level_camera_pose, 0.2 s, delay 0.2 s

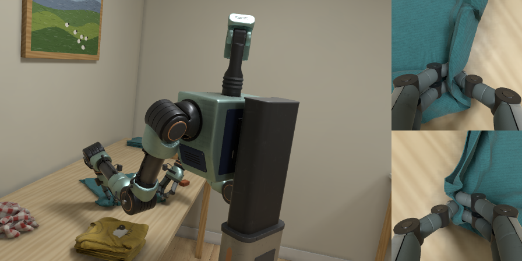R -74 618 1529, -40 86 -33, -64 0 77, 0, tips 0 -6 144, 12 7 146, -12 8 146. L -262 616 1439, 35 89 30, 64 0 -77, 0, tips 0 5 142, 12 -7 145, -12 -7 145. Base. Camera 646, 2 19 98, 99 -12 0
R481654632460586467436500577000t500500500i500500500m500500500 L434654610535589530564500423000t500500500i500500500m500500500 B500500500

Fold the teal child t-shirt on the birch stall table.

R482654631458585467436498577008t500492502i500506501m500505500 L435654609535588531564502423000i500501499m500501499
